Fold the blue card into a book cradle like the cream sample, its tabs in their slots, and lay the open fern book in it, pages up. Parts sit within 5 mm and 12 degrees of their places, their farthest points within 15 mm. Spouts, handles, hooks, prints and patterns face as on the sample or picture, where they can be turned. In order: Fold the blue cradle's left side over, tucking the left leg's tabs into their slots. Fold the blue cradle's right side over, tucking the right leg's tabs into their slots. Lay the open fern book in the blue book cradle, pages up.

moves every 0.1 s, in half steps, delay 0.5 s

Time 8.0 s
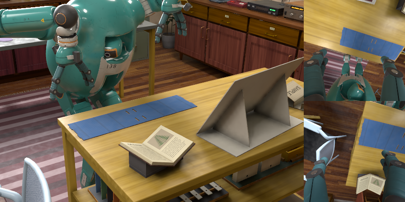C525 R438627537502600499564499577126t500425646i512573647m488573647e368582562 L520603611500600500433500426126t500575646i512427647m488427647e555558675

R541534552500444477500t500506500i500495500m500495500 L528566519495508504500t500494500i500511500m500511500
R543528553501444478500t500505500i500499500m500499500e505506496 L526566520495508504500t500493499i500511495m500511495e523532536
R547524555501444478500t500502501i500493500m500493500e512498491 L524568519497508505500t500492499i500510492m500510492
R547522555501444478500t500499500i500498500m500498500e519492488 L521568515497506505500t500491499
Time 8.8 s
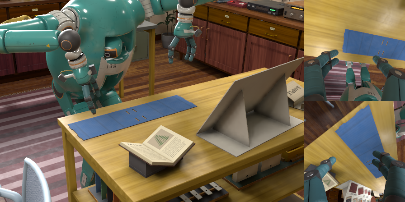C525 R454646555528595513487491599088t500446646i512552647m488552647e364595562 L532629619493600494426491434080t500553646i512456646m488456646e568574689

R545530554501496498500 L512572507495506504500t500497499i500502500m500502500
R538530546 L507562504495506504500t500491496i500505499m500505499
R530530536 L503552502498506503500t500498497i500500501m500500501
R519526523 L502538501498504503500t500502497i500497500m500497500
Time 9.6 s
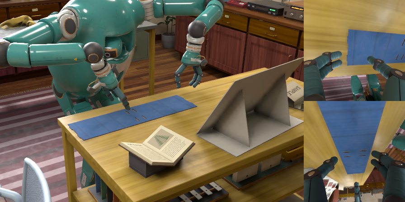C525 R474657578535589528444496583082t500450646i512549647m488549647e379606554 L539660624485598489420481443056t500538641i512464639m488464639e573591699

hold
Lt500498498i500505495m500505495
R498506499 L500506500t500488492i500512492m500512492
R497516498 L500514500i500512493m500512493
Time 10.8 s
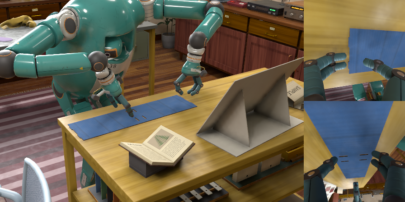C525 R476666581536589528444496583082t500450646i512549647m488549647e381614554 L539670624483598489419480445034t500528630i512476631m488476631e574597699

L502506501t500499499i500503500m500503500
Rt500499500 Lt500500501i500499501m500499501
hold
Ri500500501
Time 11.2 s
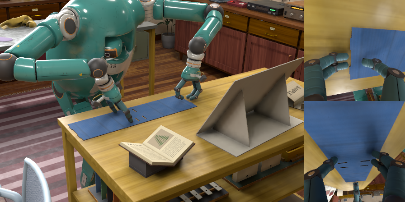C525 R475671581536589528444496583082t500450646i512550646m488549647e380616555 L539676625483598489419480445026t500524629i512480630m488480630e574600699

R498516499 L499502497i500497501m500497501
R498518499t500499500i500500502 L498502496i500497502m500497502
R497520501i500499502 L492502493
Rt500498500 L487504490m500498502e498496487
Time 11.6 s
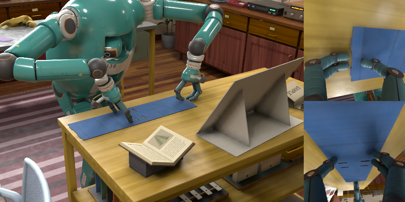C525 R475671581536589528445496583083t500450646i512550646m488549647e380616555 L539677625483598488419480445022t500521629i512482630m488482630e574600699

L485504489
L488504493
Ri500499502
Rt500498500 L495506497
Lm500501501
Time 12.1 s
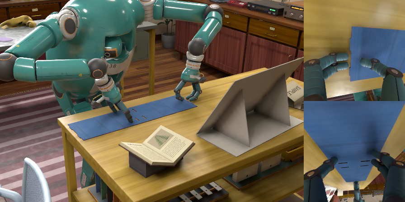C525 R475671581536589528444496583082t500450645i512550646m488549647e380616555 L538677624483598488419480445024t500521630i512480630m488480630e573600698

Li500502501m500502501
L493500496i500502500
L491494495
L491486495i500503499m500503500
L491478495i500505499m500505499
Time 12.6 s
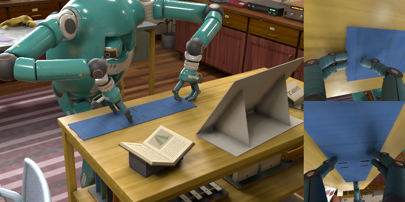C525 R475671581536589529444496583083t500450645i512550646m488549647e380616555 L537677623484598488419480445026t500521630i512478631m488478631e573600696

L491470492i500506498m500506498
L487462490
Rt500497501 L482458487498500503500i500507497m500507497
L479460485496500507500i500508497
L473464482495502509500i500509496m500509496
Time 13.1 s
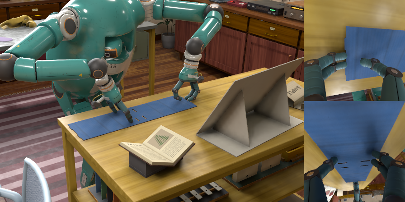C525 R475671581536589529444495583083t500450645i512550646m488549647e380616555 L536676623484598489419480445027t500521630i512477632m488476633e573599696

L470466480494502510500i500509496m500509496
Rt500497500 L470472480493500512500m500509497
L477484484493500512500i500508498m500509498
L498508499493500512500
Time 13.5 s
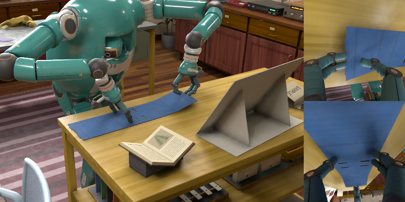C525 R475671581535589529444495583083t500450645i512550646m488549647e380616555 L536669623484598489419480445027t500521630i512476633m488476633e573596696

L520530514492502514500i500504501
L530540520489502515500i500501502m500502502
L530542520488500516500i500499503m500500503
L521538512488500516500i500498502m500499502
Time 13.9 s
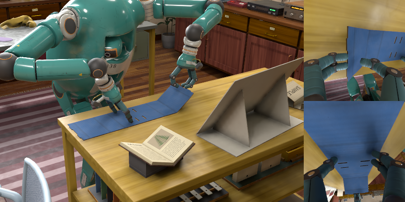C525 R475671581536589528444496583083t500450646i512549647m488549647e380616555 L532660620478597485420474446025t500521630i512479629m488479629e573593697

L513532505491500516500i500496501m500496501e500520528
L504528500493500512500i500496501m500496501
Rt500497499i500500501 L501524498495498509500m500496501
L498516499m500498500
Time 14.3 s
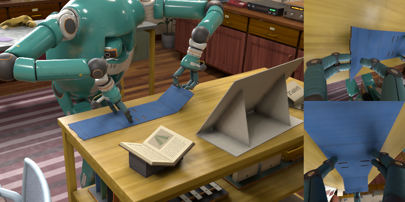C525 R475671581536589529444496583083t500450646i512549647m488549647e380616555 L535663622469593479423463448018t500521630i512485628m488485628e574597704

Li500499500
Lm500499500
hold
hold
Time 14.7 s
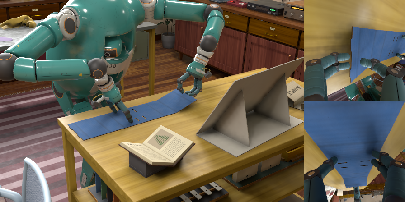C525 R475671581536589529444496583083t500450646i512549647m488549647e380616555 L538670624459587472428451451021t500521630i512482630m488482630e575603711

Rt500497501
hold
L502502497
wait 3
L499500497t500495500i500505500m500505500
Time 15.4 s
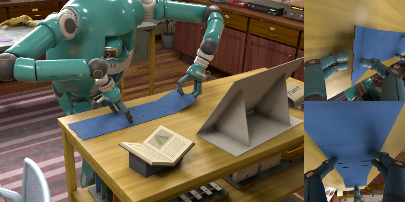C525 R475671581536589529444495583083t500449645i512549646m488549647e380616555 L537672624458586471429449451024t500521630i512480631m488480631e575604712

L498500496
L496498495t500495500i500505500m500505500
L496498495501502498500t500497500i500505500m500505500
Rt500496500 L498498496t500497500i500505500m500505500
L498496496502500497500t500497500i500505500m500505500
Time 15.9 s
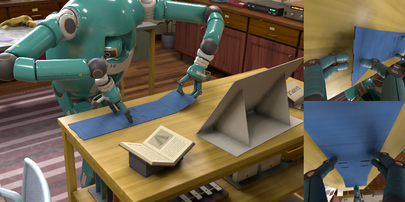C525 R475671581536589529444496583083t500450646i512549646m488549647e380616555 L537672624458586471429449451023t500521630i512480631m488480631e575604712

L496492495506498490500t500496500i500505500m500505500
Ri500501502 L494488494513500482500t500500499i500501499m500501499
L491486495521500473500t500498497i500503497m500503497
L493488496526500464500t500495496i500505496m500505496
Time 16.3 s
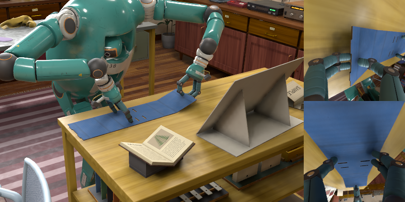C525 R475671581536589529444496583083t500450646i512549646m488549647e380616555 L536672623458586472428450452011t500515630i512487631m488486631e575604711

L492494493530500457500t500494496i500506497m500506497
L492500493533500452500t500493497
Ri500501501 L492504493535500448500i500506497
L491506492538500446500t500494498m500507497
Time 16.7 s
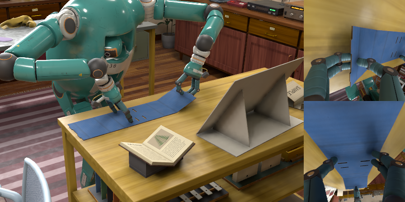C525 R475671581536589529444496583083t500450646i512549647m488549647e380616555 L536669623467592477424460448007t500514630i512489631m488489631e575601707

L491506492534500450500e439478386
L489506491530500457500
L489510491527500462500
L489512491525500466500t500497499i500508496
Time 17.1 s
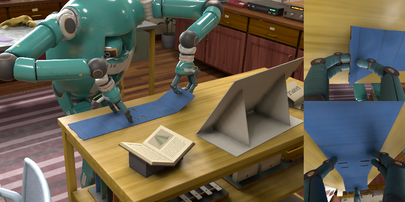C525 R475671581535589529444495583083t500450646i512549647m488549647e380616555 L535668622499600499417499444006t500513628i512489630m488489630e571594689

L486516492522502471500m500508496
L484516491516502477500t500498499i500506497m500506497e447508448
L488512493510500487500e464500467
hold
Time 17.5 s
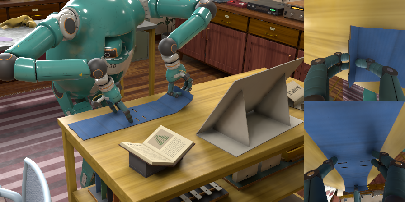C525 R475671581536589529444496583083t500449646i512549647m488549647e380616555 L535668622533592522425540448004t500510627i512489630m488489631e560589666

Li500506496m500506496
hold
L497508498499500506500i500505497m500505497
Ri500502501 L503504502484500528500i500502499m500502499
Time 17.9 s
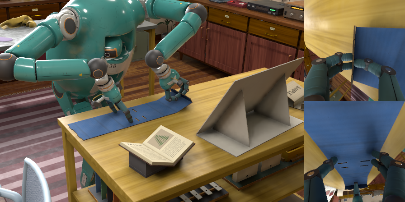C525 R475671581536589529444496583083t500449646i512549647m488549647e380616555 L534670621551579534435561455000t500506626i512490630m488490631e548591653

L510498506469502549500i500499500m500499500
L512492507460500560500t500502500i500498500m500498500
L509490505458500564500t500503500i500496500m500496500
L505492503457500565500t500504500i500496500m500496500
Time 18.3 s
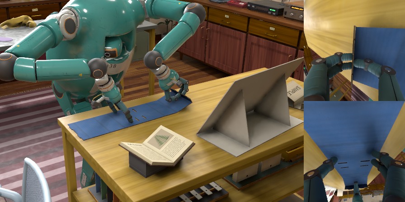C525 R475671581536589529444496583083t500449646i512549647m488549647e380616555 L534670621551579534435562455000t500506626i512490630m488490631e546591652

L503494499457500565500t500514503i500489500m500489500
L499500497458500564500t500521504i500482500m500483500
L496508495462500557500t500522508i500476511m500476510e520548600
L486512487472500539500t500522515i500478515m500473516e507538555
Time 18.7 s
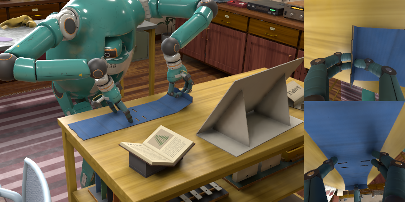C525 R475671581536589529444496583083t500450646i512550647m488549647e380616555 L535669622519597513420523445002t500508626i512488631m488488631e561589669

Rt500495499 L475512479484500523500t500523514i500478512m500479512
L467504474492500514500t500520509i500487505
L461496475493500512500i500489502m500488502
Rt500497500i500502501 L453454470490500517500i500490502m500489502
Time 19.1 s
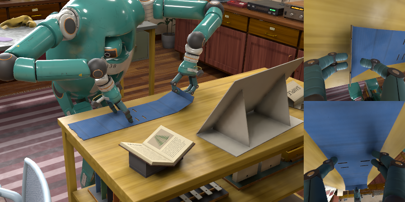C525 R475671581536589529444496583083t500450646i512550647m488549647e380616555 L533669621472594481422466447033t500525630i512475631m488475632e573596698

L447408464488500521500i500491501m500490501
Rt500498501 L441396459485500521500t500501500i500498500m500498500
L429416454488500521500e495488465
L420438446489500519500i500503500m500503500e491494448
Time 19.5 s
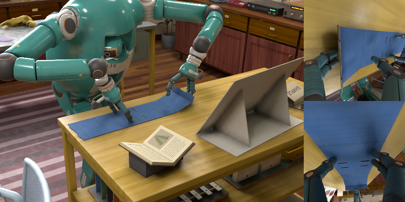C525 R475671581536589529444495583084t500448645i512549646m488549647e381616555 L528668617458586471429448452082t500552645i512452645m488453645e574602704

L418458443490500517500i500504500m500504500e486502441
Rt500498500 L421486445493500512500
Ri500501501 L428514449495500509500i500503501m500503501
L444534461
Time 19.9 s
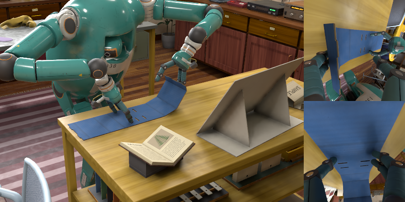C525 R475671581536589529444496583084t500448645i512550646m488549647e380616555 L516650609446576463438434458096t500555645i512442646m488442646e574601701

L463542472
Rt500499500 L482528487
L501502498
L524468514496500502500i500499500
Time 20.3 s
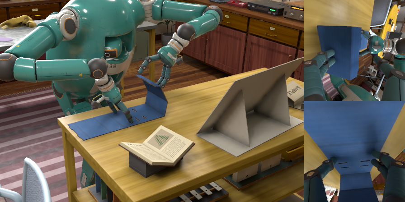C525 R475671581536589528445496583084t500449645i512550646m488549647e380616555 L498643597439567459444426462093t500556645i512445646m488445646e571600688

L546446529494500506500m500499499
Ri500500501 L560458540496500507500m500499499
Ri500500502 L570480543496500507500i500499499
L574496548497500505500
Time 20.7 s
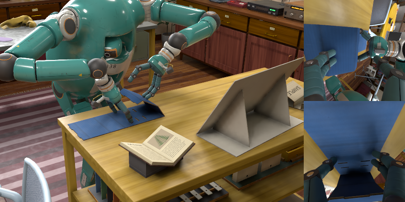C525 R475671581536589528445496583084t500449645i512550646m488549647e380616555 L491649592438566458445425463091t500556646i512447647m488447647e567605679

L577502550498500503500
Rt500499501i500499502 L574512548498502503500e509508572
L571524546
L568538542499500502500
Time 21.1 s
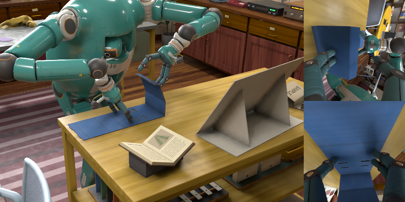C525 R475671581536589528445496583084t500449645i512550646m488549647e380616555 L501640599436563456448422465092t500556646i512446647m488446647e571603690

Ri500499501 L563546539
Rt500499500 L537532524
Rt500499500 L513512505
Rt500500499
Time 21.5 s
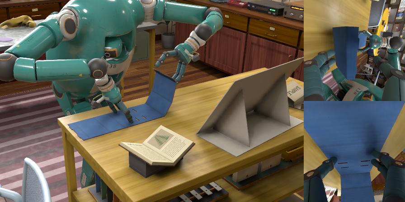C525 R475671581536589529444496583084t500449646i512550647m488549647e380616555 L517641610434560455450420467092t500556646i512446646m488446646e574605707

Rt500501500 L499500497502500501500
Ri500499501
L499502497
L496510495
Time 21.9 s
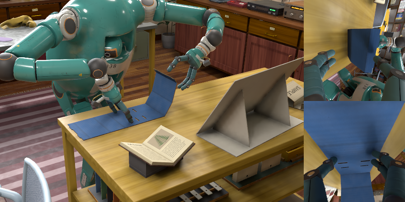C525 R475671581536589528445496583084t500449646i512550647m488549647e380616555 L528648617433559454451419467093t500556646i512446646m488446646e574609718

Ri500498501 L485514489
L461510472
L434502454
L420504446502500497500
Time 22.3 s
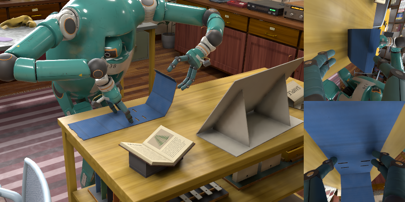C525 R475671581536589529444496583084t500449645i512550646m488549647e380616555 L528648617433559455451419467093t500556646i512446646m488446646e574609717

L421512445504500493500e494490420
L432522453507500488500t500498500e490480418
Ri500497501 L445530463513500482500
L462534473517500475500
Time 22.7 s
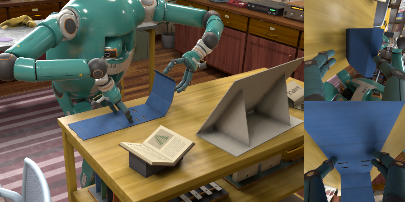C525 R475671581536589528445496583084t500449645i512550646m488549647e380616555 L521650613433559455451419467093t500556645i512446646m488446646e574611714

Ri500497502 L475536483520500470500t500496500
L485532489522500466500t500495501
L492528493521500468500t500494501
Rt500501501 L498516496514500480500t500494501
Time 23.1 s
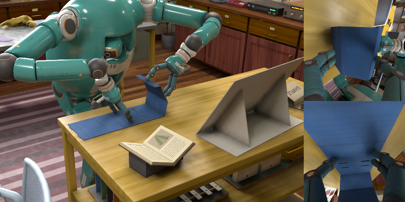C525 R475671581536589528445496583084t500449645i512550646m488549647e380616555 L506653602437565457446424464095t500558645i512446646m488446646e572609697

hold
Rt500502500i500496501 L503502499501500498500
hold
hold
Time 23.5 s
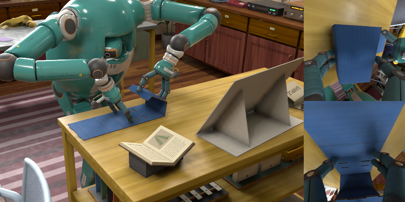C525 R475671581536589529445496583084t500449645i512550646m488549647e380616555 L501660599453583468431444454094t500557645i512446646m488446646e568601681

hold
Ri500496502 L496512495511500485500t500499500i500505500m500505500
L492522493519500472500t500501500i500506500m500506500
Rt500502501 L490522489520500470500i500506500m500506500
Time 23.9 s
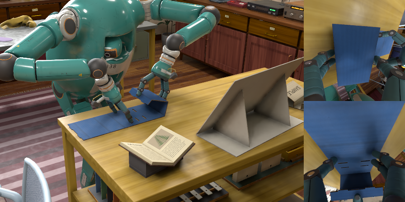C525 R475671581536589528445496583084t500449646i512550646m488549647e380616555 L501662599459587472428450451092t500555646i512446646m488446646e566598676

L492518490519500472500t500498500i500501500m500501500
Rt500502501i500495502 L492512493517500475500t500493501i500503501m500502501
L494510494515500479500t500490501i500505501m500505501
L494510494512500484500t500490500i500506500m500506500
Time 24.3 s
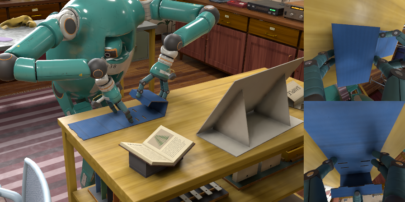C525 R475671581536589528445496583084t500449645i512550646m488549647e380616555 L500663599465591476425458449089t500555646i512448646m488448646e564597674

Ri500495501 L494508494509500484500t500490500i500508500m500508500
L494506494508500486500i500509500m500509500
L494506494508500491500t500492500i500510500
Rt500503500 L494506494506500494500
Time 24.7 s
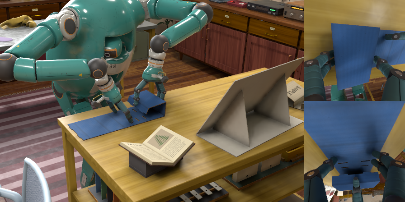C525 R475671581536589529445496583084t500449646i512550647m488549647e380616555 L499667598484598489419480445084t500553646i512452647m488452647e555592661

L494504494503500495500
L496504495t500494500i500509500
L498502496500500500500t500496500i500506500m500507500
Ri500494501 L498502496t500497500m500505500
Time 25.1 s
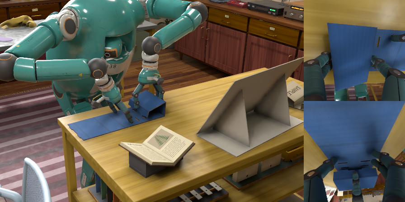C525 R475671581536589528445496583084t500449646i512550647m488549647e380616555 L498668597495600497417494444078t500548646i512453647m488453647e549590654

Lt500498500i500505500
Li500504500m500504500
Lt500498500i500505500m500505500
hold
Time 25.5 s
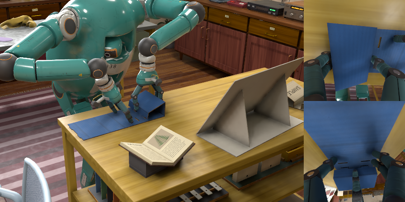C525 R475671581536589528445496583084t500449646i512550646m488549647e380616555 L498669597499600499417499444077t500548646i512454647m488453647e545589651

Lt500497500i500506500
L499504497500500500500i500505500
Ri500493502 L501504498502500497500t500497500
Rt500504500 L503506499503500495500
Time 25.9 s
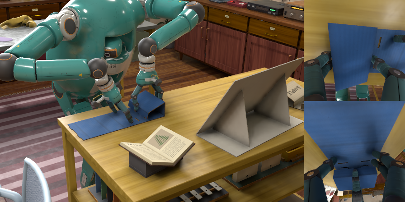C525 R475671581536589528445496583084t500449645i512550646m488549647e380616555 L498669597500600500417499444078t500549646i512453647m488453647e545589651

L503506499506500494500m500504500
L503506499506500494500m500503500
L501506498504500493500t500495500i500505500m500505500
L500504500503500495500
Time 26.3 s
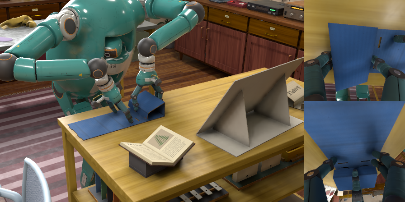C525 R475671581536589528445496583084t500449645i512550646m488549647e380616555 L498669597500600500417500444078t500549646i512454647m488454647e545589651

Lt500495500
hold
Ri500492502
hold
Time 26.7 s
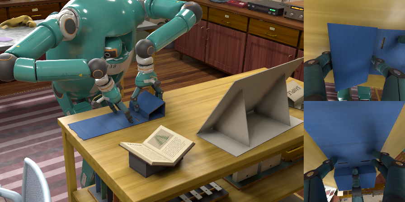C525 R475671581536589529445496583084t500449645i512550646m488549647e380616555 L499670597505600504418507444076t500549646i512456647m488455647e542589649

Rt500504501 Lt500494500i500506500m500505500
L501502498501500498500t500490500i500509500m500508500
L501504498t500487499i500511499m500510499
Ri500492501 L499504497501500498500m500510499
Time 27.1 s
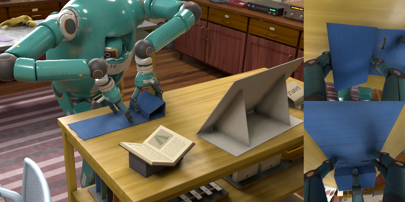C525 R475671581536589529444496583084t500449645i512550647m488549647e380616555 L499670597507600505418508444075t500548646i512456647m488456647e541589648

L499502497502500497500t500489499i500512498m500511498
L499504497505500496500
L501504498505500496500
Rt500505500 L500502500502500497500m500511499
hold
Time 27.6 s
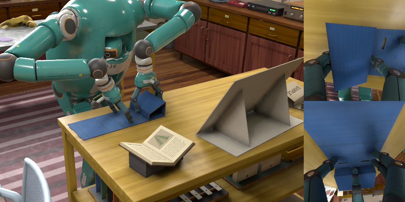C525 R475671581536589529444496583084t500449646i512550647m488549647e380616555 L499670597508600505418509444072t500546646i512457647m488457647e541589648

hold
R495492497i500491501
R491466495502504501500 L500500500500500500500
R489454491501514503500t500501500i500499500 L505500503
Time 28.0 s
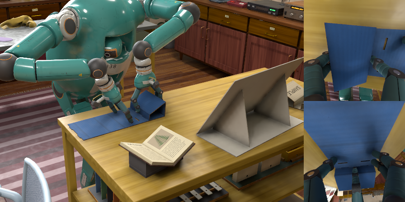C525 R475671581536589528445496583084t500449646i512550647m488549647e380616555 L499670597510599507418512444071t500546645i512457646m488457646e539589647

R482462487503524506500t500497500i500505499 L509502505e502490504
R478468487504528509500i500506499 L512502507e504490505
R477470484504528509500t500497500i500505499 L512500507
R479478485504526509500 L513502510
